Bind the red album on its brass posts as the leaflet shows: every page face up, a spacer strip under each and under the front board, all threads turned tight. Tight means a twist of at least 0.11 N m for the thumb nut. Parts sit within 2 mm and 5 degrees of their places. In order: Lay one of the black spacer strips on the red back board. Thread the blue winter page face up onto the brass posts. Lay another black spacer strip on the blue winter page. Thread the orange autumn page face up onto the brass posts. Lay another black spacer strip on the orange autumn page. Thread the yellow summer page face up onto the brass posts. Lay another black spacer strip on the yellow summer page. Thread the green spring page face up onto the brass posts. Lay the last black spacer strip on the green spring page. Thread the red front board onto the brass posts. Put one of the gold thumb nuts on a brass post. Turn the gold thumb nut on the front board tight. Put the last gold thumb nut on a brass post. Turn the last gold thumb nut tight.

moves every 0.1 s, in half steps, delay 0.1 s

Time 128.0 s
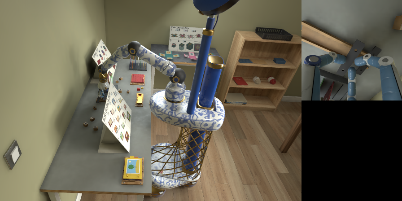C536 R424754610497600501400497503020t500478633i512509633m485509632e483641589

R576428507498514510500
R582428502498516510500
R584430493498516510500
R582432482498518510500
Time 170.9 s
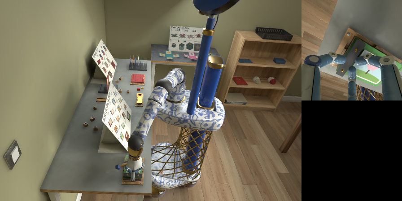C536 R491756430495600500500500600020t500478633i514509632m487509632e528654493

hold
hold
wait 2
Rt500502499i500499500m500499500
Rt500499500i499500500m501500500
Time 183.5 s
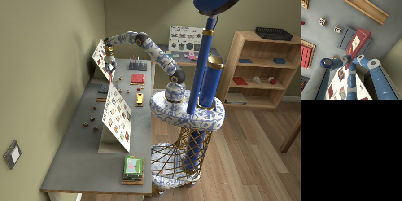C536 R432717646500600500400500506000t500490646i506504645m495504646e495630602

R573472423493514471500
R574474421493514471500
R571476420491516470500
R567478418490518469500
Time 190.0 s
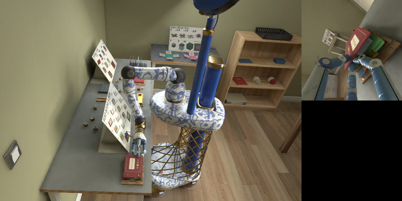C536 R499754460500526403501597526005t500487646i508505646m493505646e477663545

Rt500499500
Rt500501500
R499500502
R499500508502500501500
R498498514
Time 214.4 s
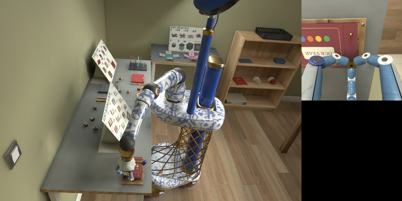C536 R484755427499600500441499420013t500485632i513505632m487507632e512664499

R497498501502604501500
R497498501502602501500
R500498500499604502500
R499498502499604502500i490498494m511495493
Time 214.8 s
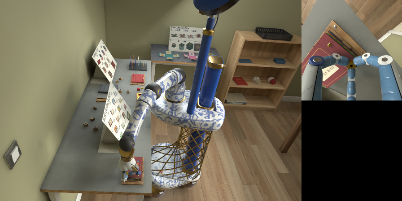C536 R484755427500600500401500485013t500485631i513506631m487507632e514664497

R499498502500604500500
R500498500500604500500
R500498500502604501500
R500498500502604501500
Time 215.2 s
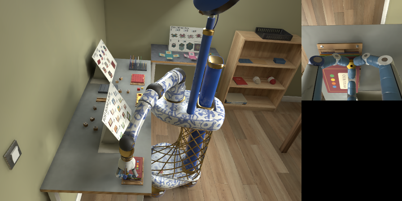C536 R484755427500600499420500560013t500485631i513506631m487508632e517662496

R500500500499604502500
R502500501499602502500
R502498501500594500500
R500498500500580500500t500505497i491498495m510494493
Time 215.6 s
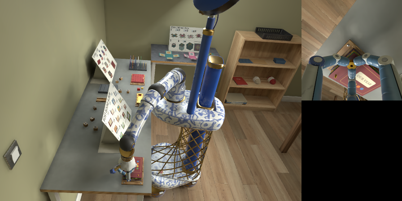C536 R484755428499600499486501599013t500485631i513506631m487508632e520662495

R500498500502552501500t500502499i496499498m505497497
R500498500502522501500t500499500i499500500m501500500
Rt500499500i501500500m499500500
Rt500498500i501501500m499500500
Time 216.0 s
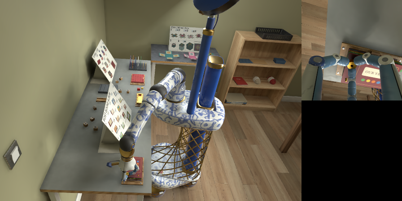C536 R484755428499600500526500596014t500485631i514506632m487508632e521662494

Rt500498499i501501499m498501499
Rt500496499i503502499m497502499
Rt500494501i507505500m493503500
Rt500494501i505505500m495502500
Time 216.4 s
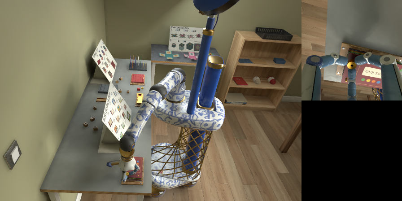C536 R484755427499600500527500596022t500481631i516507632m483510632e521662494

Rt500496501
R502500501t500498501i501502501
hold
hold
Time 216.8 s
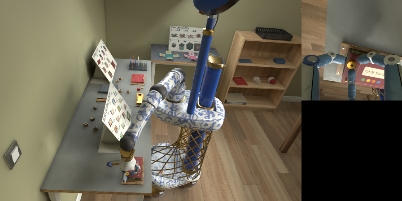C536 R484755428499600500527500596032t500476632i521512632m479512632e521662494

hold
R499498502498494499500
R499494502498486499500
R500494500500470500500
R500496500500450500500
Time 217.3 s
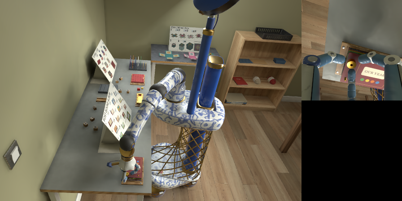C536 R484755428499600499524501597032t500476633i521512633m479512632e521661494

R500498500500436500500
R500496500500428500500
R500498500500416500500e483502508
R499500502500404500500
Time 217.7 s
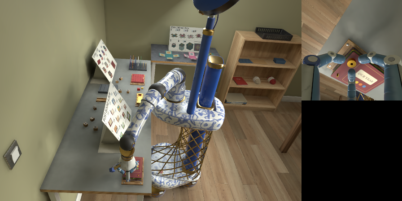C536 R484754428499600500477500597032t500476633i521512633m479512632e520661495

R499500502498398499500
R500498500499394497500
R500498500501394498500
R500500500500394500500
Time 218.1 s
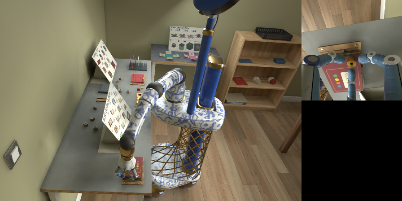C536 R484754428499600499416500554032t500476633i521512633m479512632e516661497

R500500500498394499500
R500498500500396500500
R499498502500394500500
R500500500501394498500
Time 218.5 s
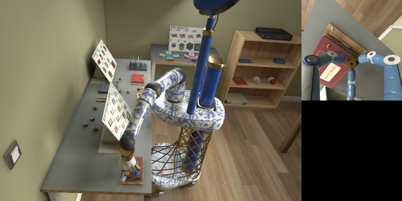C536 R484754428499600500402499478032t500476633i521512633m479512632e514662498

R500500500501394498500
R500500500501394498500
R501500503500394500500
R500500500498396499500
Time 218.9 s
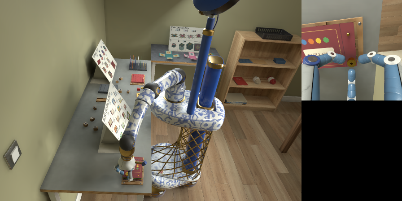C536 R484754427499600500449500414032t500476633i521512633m479512632e512664499

R500498500499394497500
R500498500501394498500
R500498500500394500500
R502500501500394500500
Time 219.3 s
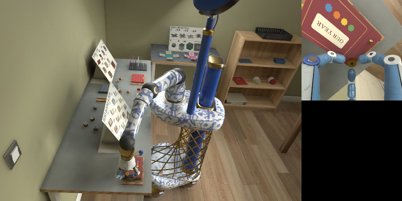C536 R484754427500600500527500404032t500476633i521512633m479512632e510664500

R500500500500394500500
R500500500500394500500
R500500500500394500500e488508508
R500500500501394498500
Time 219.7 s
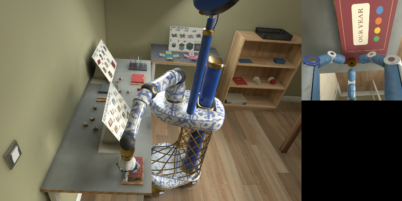C536 R484754427499600500582501443032t500476633i521512633m479512632e509665501

R499498502501396498500
R502500501498394499500
R500498500498394499500
R500498500500396500500t500502500i499499500m501500500
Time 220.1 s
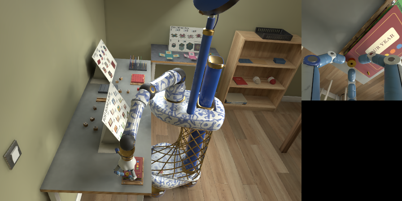C536 R484754427499600500598501520032t500476633i521512633m479512632e506667502

R501500498500404500500t500503499i497498498m502499499
R500500500500418500500t500501500i499499500m500500501
R499500502500448500500m500500501
R502500501501480498500
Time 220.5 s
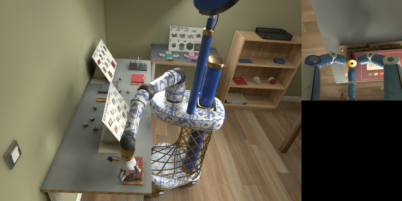C536 R484754427499600500557501582029t500478632i519511632m480512632e505668503

Rm501499500
hold
Rt500501500i499499500m501499500
R500502500t500505500i495498500m505497500
R500504500i495498500
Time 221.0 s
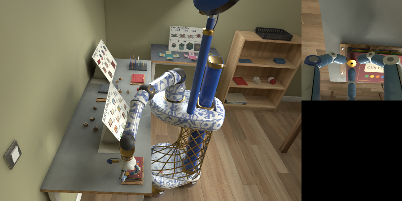C536 R484754427499600500543500590029t500477633i520511633m481511633e506668503

R502506501t500504500i495498500m505497500
R502504501t500504500i495497500m505497500
R500502500499504502500t500504500i495497500m505497500
R500502500499508502500t500501500i500500499m503499500
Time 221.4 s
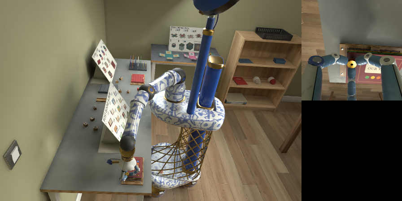C536 R485755427499600500544500590017t500483633i515509633m486508633e506669503

R500502500500526500500t500501498i496497497m504498497
R500502500500552500500t500504496i492495493m508495493
R499500502500578500500t500507495i488493492m511493491
R500500500500596500500e503500499
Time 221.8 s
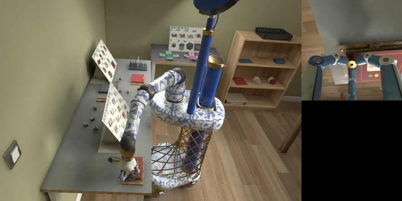C536 R485755427499600500562501579015t500484632i514508632m488507633e506668502

R500500500500602500500i489495493m509494493
R500498500499604502500
R500498500501602503500i490495494
R499498502500604500500
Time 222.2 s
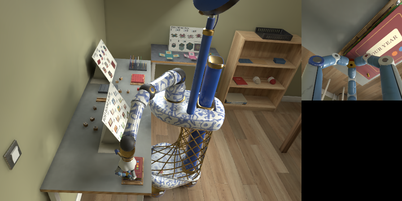C536 R484755427499600499599501515013t500484632i513508632m489507632e507667502

R500498500500604500500
R500498500500604500500
R499500502500604500500
R501498503500604500500
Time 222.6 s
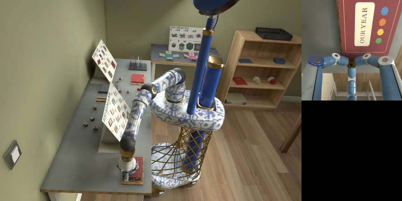C536 R484755427499600500580501441013t500484632i513508632m489507632e509666501

R501498503502604501500
R500500500502604501500
R502500501499602502500e501496498
R502498501499604502500
